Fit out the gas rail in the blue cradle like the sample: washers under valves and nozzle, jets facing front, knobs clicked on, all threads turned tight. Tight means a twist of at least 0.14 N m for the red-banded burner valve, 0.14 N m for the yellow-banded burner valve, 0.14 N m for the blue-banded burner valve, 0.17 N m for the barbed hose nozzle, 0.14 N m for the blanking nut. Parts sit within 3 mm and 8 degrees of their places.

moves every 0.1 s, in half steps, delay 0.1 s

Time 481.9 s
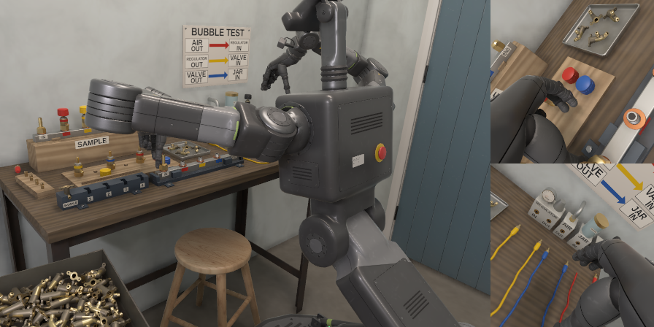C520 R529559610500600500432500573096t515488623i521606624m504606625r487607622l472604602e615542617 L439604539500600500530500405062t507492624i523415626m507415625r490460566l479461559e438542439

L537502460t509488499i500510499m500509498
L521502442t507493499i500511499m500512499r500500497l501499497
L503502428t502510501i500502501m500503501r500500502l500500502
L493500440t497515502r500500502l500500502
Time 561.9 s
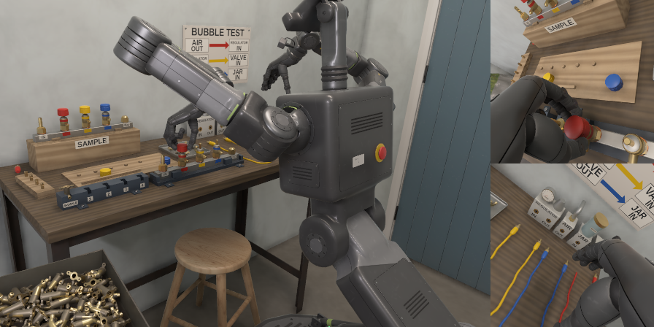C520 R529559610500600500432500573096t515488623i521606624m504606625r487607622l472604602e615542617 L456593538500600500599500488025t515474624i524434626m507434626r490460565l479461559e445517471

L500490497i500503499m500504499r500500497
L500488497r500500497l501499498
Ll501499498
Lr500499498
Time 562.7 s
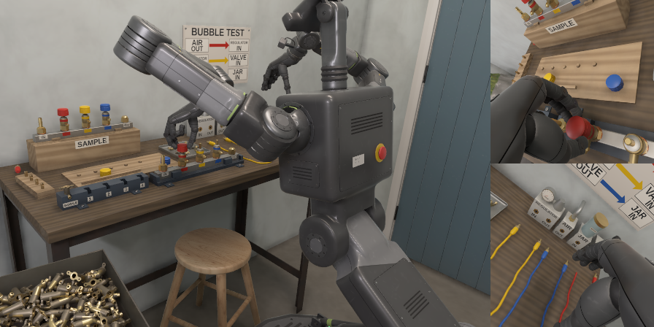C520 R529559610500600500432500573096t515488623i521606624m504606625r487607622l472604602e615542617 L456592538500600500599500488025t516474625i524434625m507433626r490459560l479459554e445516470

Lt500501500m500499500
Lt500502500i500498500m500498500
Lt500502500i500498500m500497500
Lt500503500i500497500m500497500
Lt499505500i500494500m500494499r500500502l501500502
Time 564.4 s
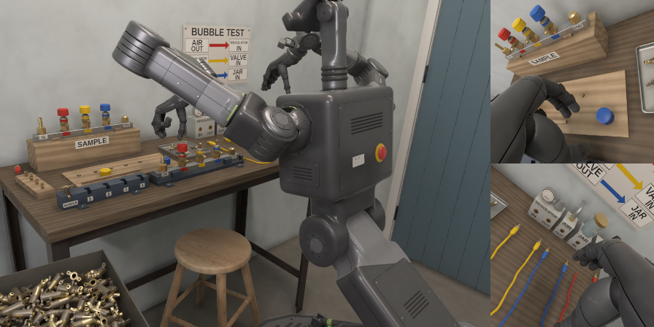C520 R529559610500600500432500573096t515488623i521606624m504606625r487607622l472604602e615542617 L443591554501600500594499466041t515481625i524425625m507425625r490460565l479461559e443521473

L474562529501516502500
L486556515503510500500e490528517
L496546505503506500500e493520510
L500530500e496512508
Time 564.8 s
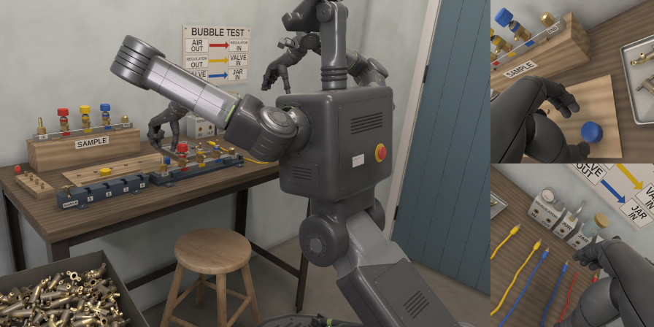C520 R529559610500600500432500573096t515488623i521606624m504606625r487607622l472604602e615542617 L439603559500600500591500458041t515481625i524425625m507425625r490460565l479461559e440527476

L502514499
L502502499500500500500
hold
hold
L500508497
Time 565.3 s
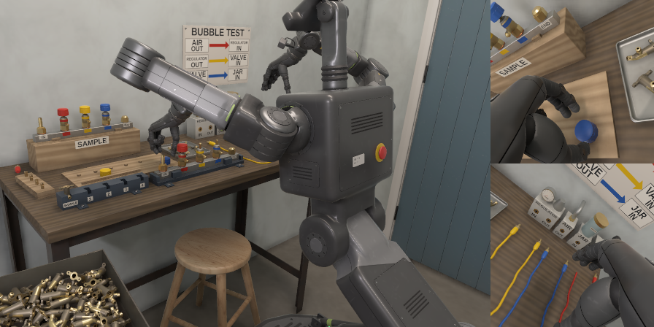C520 R529559610500600500432500573096t515488623i521606624m504606625r487607622l472604602e615542617 L439605559500600500591500458041t515481625i524425625m507425625r490460565l479461559e440528477

L500520497
L500526497
L500524497
L500520497
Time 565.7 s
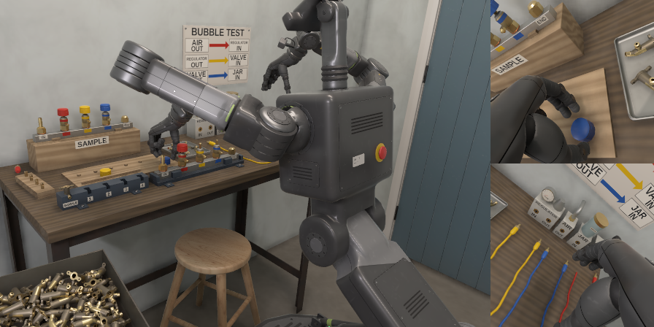C520 R529559610500600500432500573096t515488623i521606624m504606625r487607622l472604602e615542617 L439609559500600500591500458041t515481625i524425625m507425625r490460565l479461559e439530478

L500514497
hold
hold
hold
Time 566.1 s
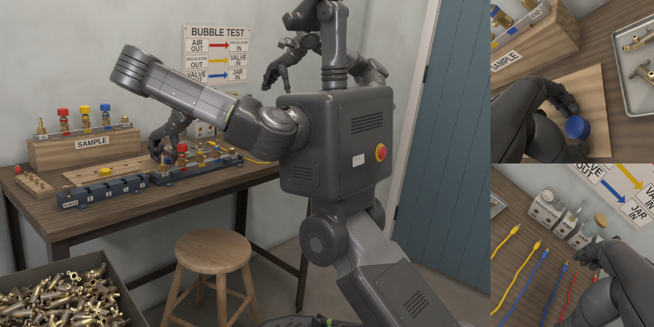C520 R529559610500600500432500573096t515488623i521606624m504606625r487607622l472604602e615542617 L439612559500600500591500458041t515481625i524425625m507425625r490460565l479461559e439531479

Lt500494500i500505500m500505500
hold
Li500505500m500505500
Lt500495500i500505500m500505500
Lt500495500i500505500m500505500
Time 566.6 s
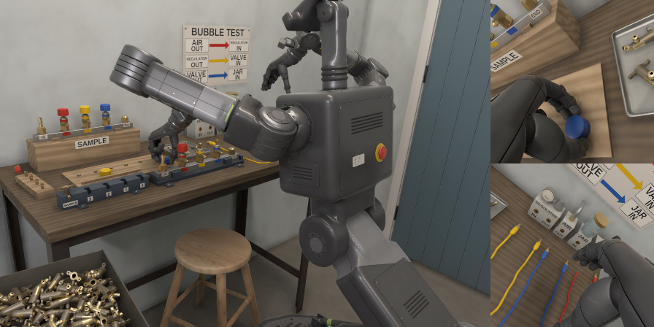C520 R529559610500600500432500573096t515488623i521606624m504606625r487607622l472604602e615542617 L439612559500600500591500458030t515476625i524430625m507430625r490460565l479461559e439531479

Li500505500m500505500
Lt500498499i500501499m500501499
Lt501492498i500503499m499503499r500499499l500500499
Lt501486496i499505498m499505497r500500497l501500497
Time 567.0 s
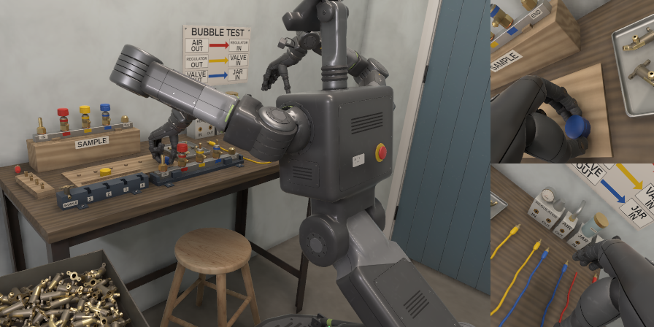C520 R529559610500600500432500573096t515488623i521606624m504606625r487607622l472604602e615542617 L439612559500600500591500458026t515475625i524433625m507433625r490460565l479461559e439531479

Lt501483495i499508498m499507497
Lm500508497r500500497l501499497
Lt501485496r500500497l501499497
hold
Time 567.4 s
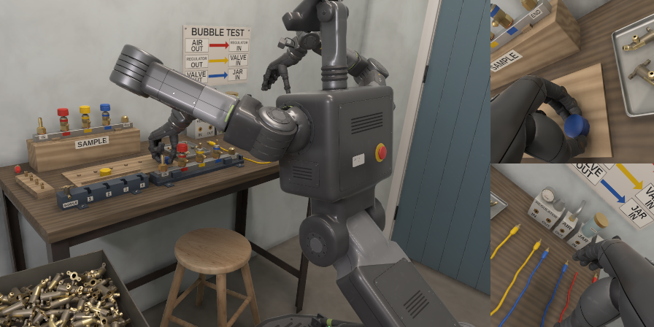C520 R529559610500600500432500573096t515488623i521606624m504606625r487607622l472604602e615542617 L439612559500600500591500458023t515472624i524434625m506433625r490460562l479461556e439531479

Lr500499497l500500498
Lr500499497l500500498
L502490499
L502474499r500499498l500499498
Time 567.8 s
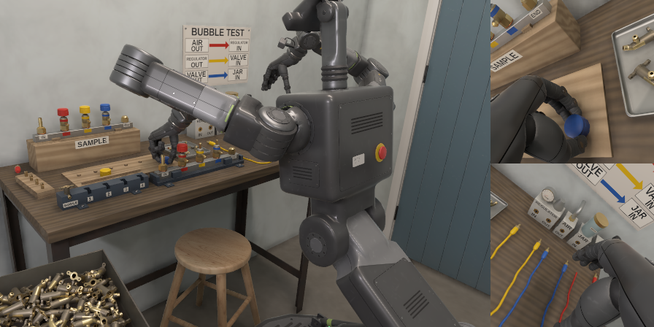C520 R529559610500600500432500573096t515488623i521606624m504606625r487607622l472604602e615542617 L439611559500600500591500458023t515472624i524434625m506433625r490459558l479460553e439531478

L506452498
L512436499500502500500e512466489
L528426501498506501500r500499499l500499499e516458491
L550420503498510501500e520456497
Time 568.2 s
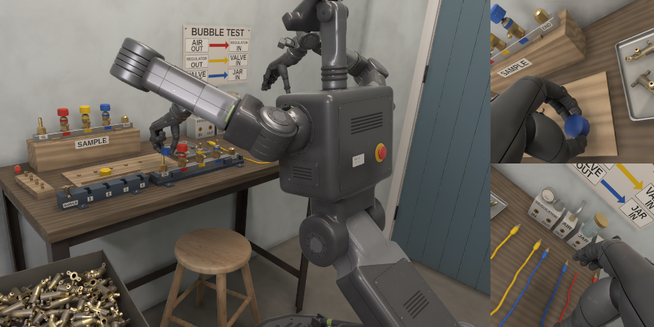C520 R529559610500600500432500573096t515488623i521606624m504606625r487607622l472604602e615542617 L442600559500600500590500456023t515472624i524434625m506433625r490459557l478459552e441525476

L574424502500512500500e522458503
L592436504500512500500e526456515
L604454505500514500500e529462529
L605468507500514500500e529468536
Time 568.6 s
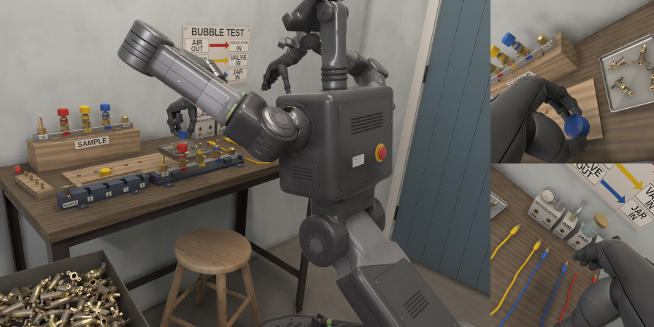C520 R530559610500600500432500573096t515488623i521606624m504606625r487607622l472604602e615542617 L459587560499600500586501449023t515472624i524434625m506433625r490458556l478458551e446516479

L594480505499512498500e526474535
L578488504499510498500e522480533
L561494502500508500500e519486528
L550498500500508500500e515490524
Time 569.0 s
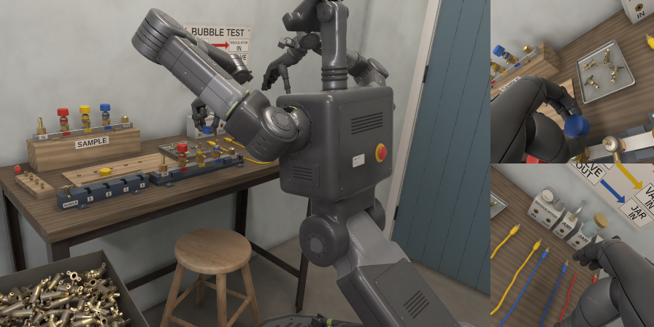C520 R530559610500600500432500573096t515488623i521606624m504606625r487607622l472604602e615542617 L476585561499600500582500442023t515472624i524434625m506433625r490458556l478458551e452512486

L534496499e512492516
L517496500
hold
hold
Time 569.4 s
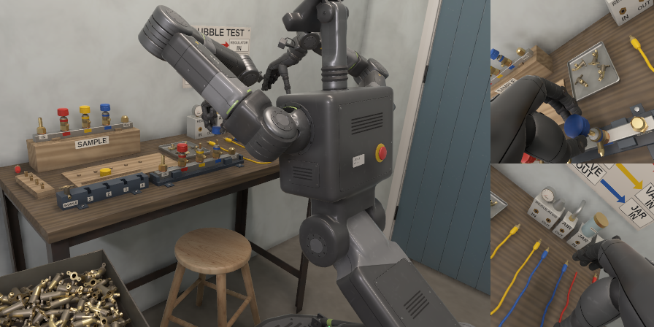C520 R530559610500600500432500573096t515488623i521606624m504606625r487607622l472604602e614542617 L481584562499600500580500441023t515472624i524434625m506433625r490458556l478458551e453511488

hold
L499514496500502497500
L501528494499502496500
L501532494
L500524497
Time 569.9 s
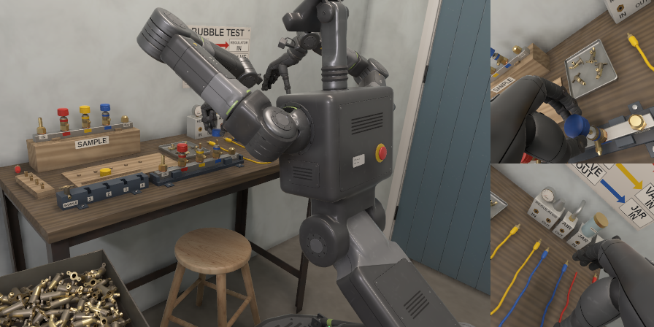C520 R530559610500600500432500573096t515488623i521606624m504606625r487607622l472604602e615542617 L481588561501600499580498440023t515472624i524434625m506433625r490458556l478458551e452513489

L500518497
L500512497
L500508497
hold
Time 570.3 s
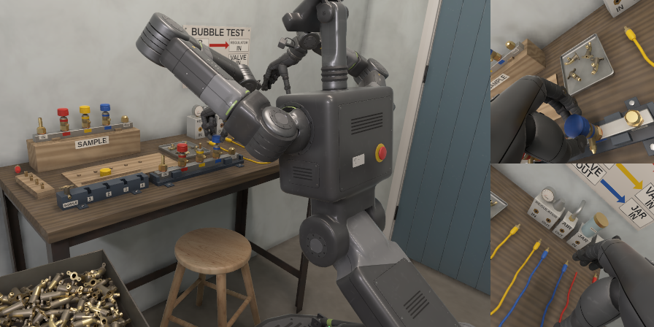C520 R530559610500600500432500573096t515488623i521606624m504606625r487607622l472604602e615542617 L481592561501600499580498440023t515472624i524434625m506433625r490458556l478458551e451515491

hold
hold
Lt500493498i499504499m500504499
Lt500499500i500501500m500501500
Lt500501500i500499500m500499500
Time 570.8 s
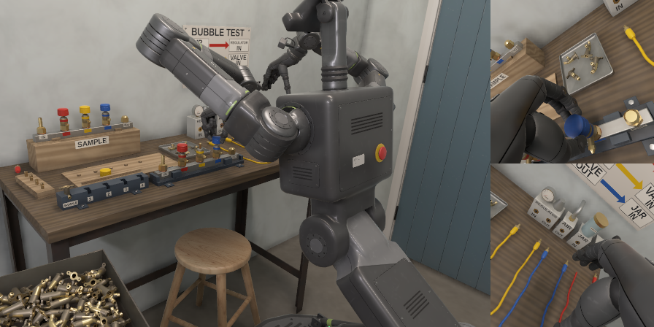C520 R530559610500600500432500573096t515488623i521606624m504606625r487607622l472604602e615542617 L481592561501600499580498440024t515473624i524434625m506433625r490458556l478458551e451515491

Lt500501500i500498500m500498500
Lt500502500i500497500m500497500
Lt500502500i500497500m500497500
Lt500504500i500496500m500497500
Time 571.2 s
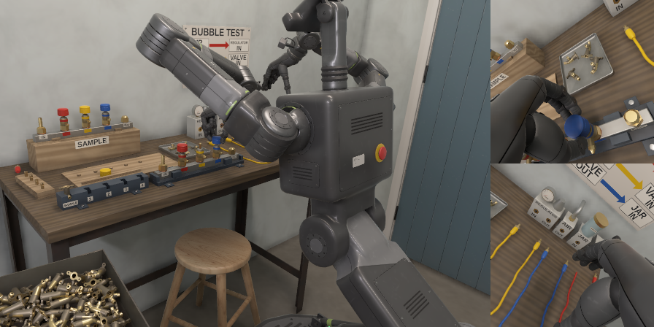C520 R530559610500600500432500573096t515488623i521606624m504606625r487607622l472604602e615542617 L481592561501600499580498440029t515475624i524431625m506431625r490458556l478458551e451515491

Lr500501502l500500502
Lm500498500r500502506l500501503
Lr500500505l501502506
L500490497t500501500r500501503
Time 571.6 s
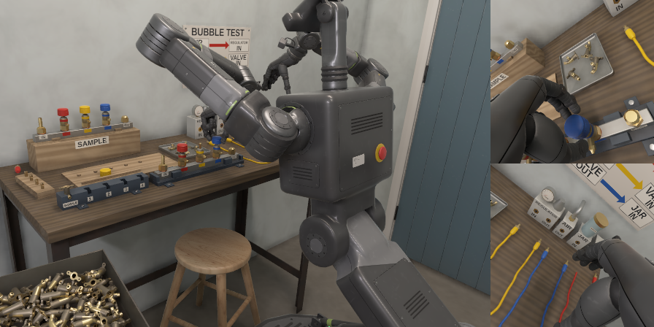C520 R530559610500600500432500573096t515488623i521606624m504606625r487607622l472604602e615542617 L481592561501600499580498440035t515478624i524428625m507428625r490460560l478459553e451515491

L500476497503498500500r500500502l500500503
L494468502r500500502l500500502
L482470509501500502500r500499503l500500502e503488488
L474480515r500500502
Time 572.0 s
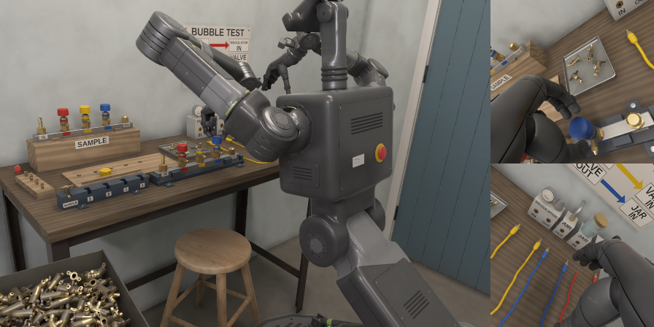C520 R530559610500600500432500573096t515488623i521606624m504606625r487607622l472604602e615542617 L480588562501600500580499441036t515479624i524428625m507427625r490459563l478460558e452513489

L473494518r500500502
L480508513l501501501
L489518506
L499522498r500501501
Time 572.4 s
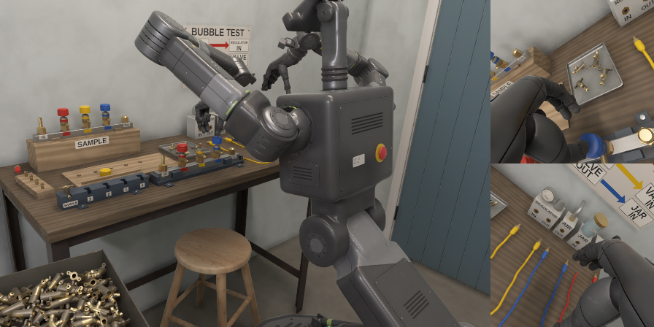C520 R529559610500600500432500573096t515488623i521606624m504606625r487607622l472604602e615542617 L475588565501600500580499440036t515479624i524427625m507427625r490459565l479461560e451514489

L504528495
L502534496
L498538497t501501501
L496540495t503501501
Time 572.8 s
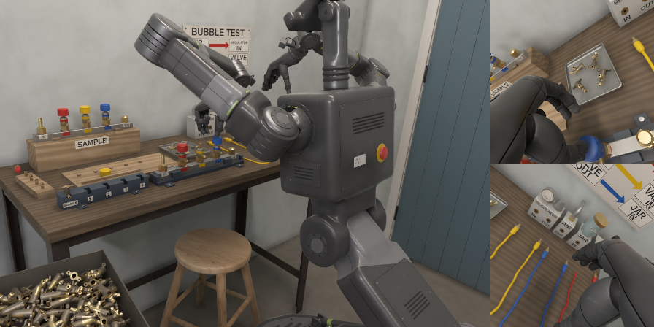C520 R530559610500600500432500573096t515488623i521606624m504606625r487607622l472604602e615542617 L476589566502600501580499440036t513479623i524427625m507427625r490460566l479461560e450515489

Lt503501502
R496500501 L496500501500500500500t504502502i500499500m500499500
Lt504503502
Lt504504502
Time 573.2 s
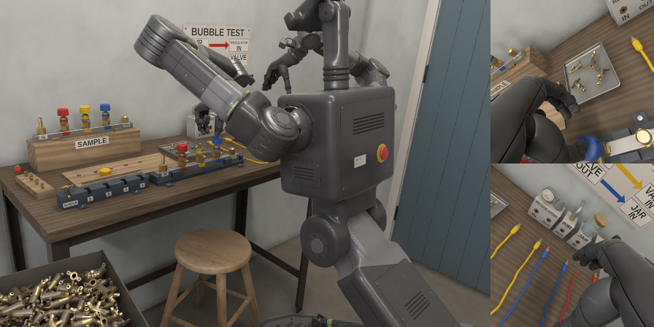C520 R530560610500600500432500573096t515488623i521606624m504606625r487607622l472604602e614543618 L475588566504600500580496440037t515479624i524427625m507427625r490460566l479461560e450516489

R500494497 Lt501500500
Lt500499500
L502502496
L502500496t500499500i500501500m500501500
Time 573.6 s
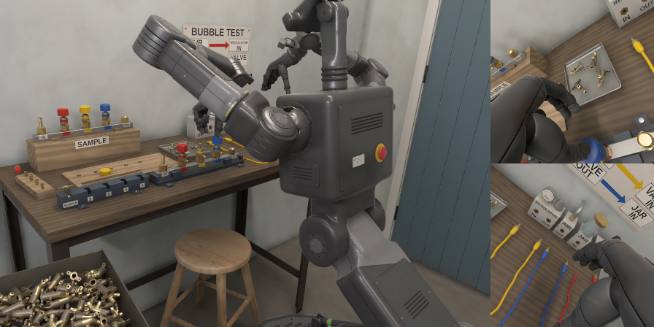C520 R530559610500600500432500573096t515488623i521606624m504606625r487607622l472604602e615542617 L475588566503600501580498440039t516480625i524427625m507426625r490460566l479461560e450516489

L502498493499498506500
L508494487500498507500t500499500
L520494480
L529498476
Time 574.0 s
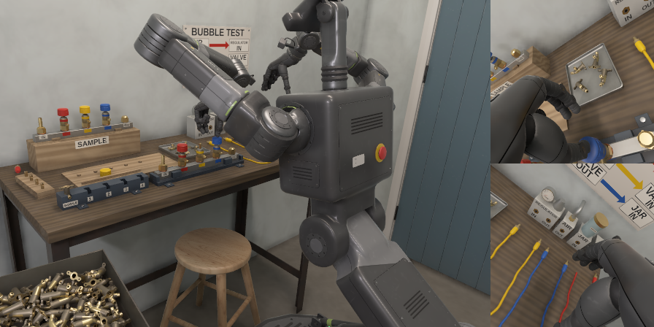C520 R529560610500600500432500573096t515488623i521606624m504606625r487607622l472604602e615542617 L476588565500600500580500441037t516479625i524427625m507427625r490460566l479461560e451514489

L528508477
L520518483
L510526490e506502515
L502524496e502506513
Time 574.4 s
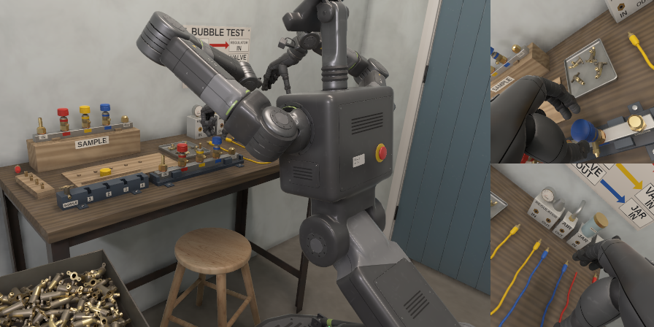C520 R530559610500600500432500573096t515488623i521606624m504606625r487607622l472604602e615542617 L481590561499600501580501441037t516479625i524427625m507427625r490460566l479461560e452514491

L500514497500500500500
hold
hold
Lt499495500i500504500m500504500
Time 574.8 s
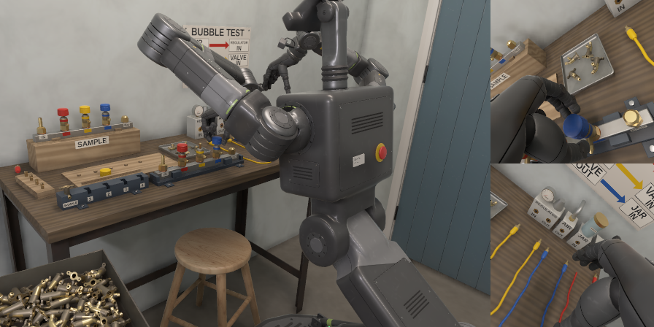C520 R530559610500600500432500573096t515488623i521606624m504606625r487607622l472604602e615542617 L481593561499600501580501441037t516479625i524427625m507427625r490460566l479461560e452515492

Lt499494500i500505500m500505500
Lm500505500
Lt500495500i500505500m500505500
Lt500495500i500505500m500501500
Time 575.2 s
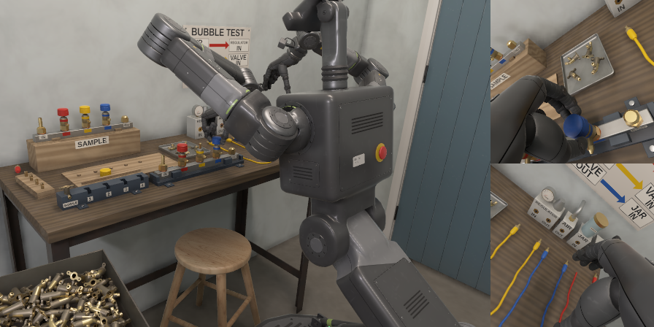C520 R530559610500600500432500573096t515488623i521606624m504606625r487607622l472604602e615542617 L481593561499600501580501441026t515474625i524433626m507432626r490460566l479461560e452515492

Lt500498500i499500500m500501500
Lt501494498i499501499m500503498r500499499l500499499
Lr500500497l500500497
L500498497t500494498i500504499m500505499
L500492497r500500497l500500497
L500488497t500494499r500500497
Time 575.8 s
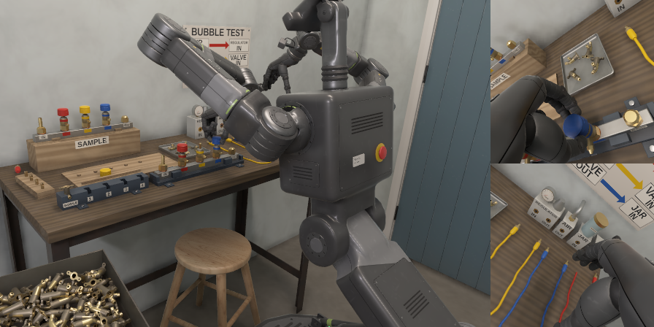C520 R529559610500600500432500573096t515488623i521606624m504606625r487607622l472604602e615542617 L481593561499600500580501441025t515473624i524433625m507432626r490460563l479461557e452515492

Ll500499498
Lt500493499r500499498l500499498
hold
Lr499499498
Lt500495499i499502500m500503499r500500499
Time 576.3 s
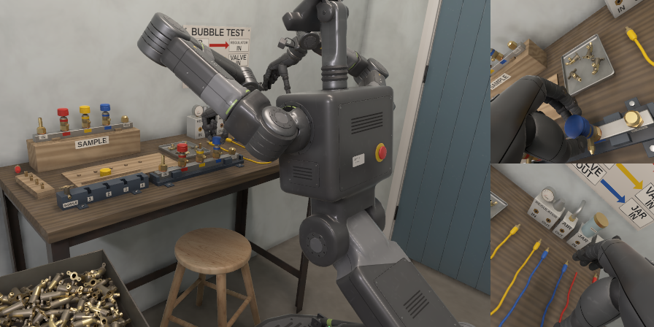C520 R530559610500600500432500573096t515488623i521606624m504606625r487607622l472604602e615542617 L481592561499600500580501441025t515473625i524433625m507433626r490459560l478460554e452514492

Lt500499500i500501500m500501500r500501500
Lt500501500i500499500m500499500
Lt500502500i500498500m500498500r500500501l500500501
Lt500502500i500498500m500498500
Lt500502500i500497500m500497500
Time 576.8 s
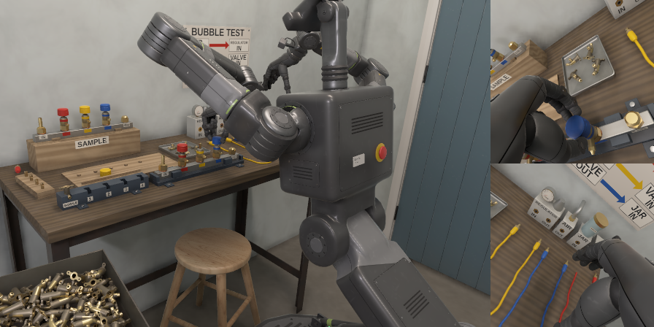C520 R530559610500600500432500573096t515488623i521606624m504606625r487607622l472604602e615542617 L481592561499600501580501441029t515475625i524431626m507431626r490460561l478460555e452514491

Lt500506500i500494500m500494500r500500501l500500501
Li500496500m500495499r500500502l501501502
Lm500498499r500500503l501501503
Lt500501499r500500503
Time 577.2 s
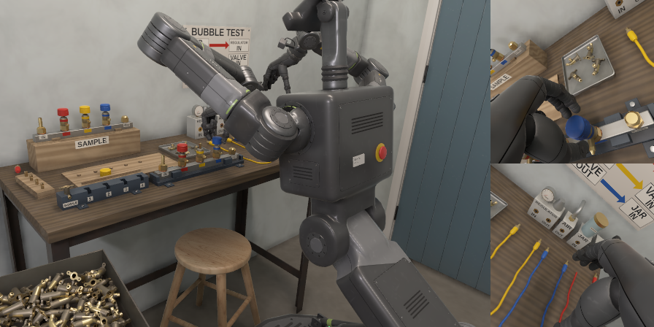C520 R530560610500600500432500573096t515488623i521606624m504606625r487607622l472604602e615542617 L481592561499600501580501441039t515480625i524426626m507425626r490460563l479461557e452514491

Ll500500502
Lr500500502l500500502
L498494497
L494480495500504500500
L483470490500512500500t500501500i500499500m499499500
